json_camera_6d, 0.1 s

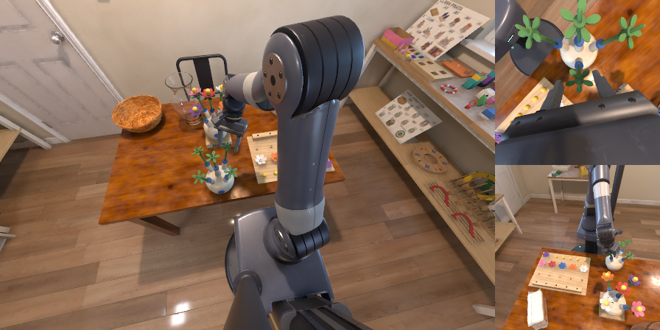R -77 -76 654, -19 73 66, -95 -32 8, 58. Base. Head -8 60. Camera 745, 0 -50 -86
{"arm": {"position": [-0.077, -0.076, 0.654], "rotation": [-0.267, 0.611, -0.745, -0.945, -0.316, 0.080], "gripper": 0.058}, "base": [0.000, 0.000, 0.000], "head": [-0.132, 1.042]}

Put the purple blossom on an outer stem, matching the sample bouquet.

{"arm": {"position": [-0.067, -0.095, 0.636], "rotation": [-0.267, 0.614, -0.743, -0.945, -0.316, 0.079], "gripper": 0.058}, "base": [0.000, 0.000, 0.000], "head": [-0.133, 1.041]}
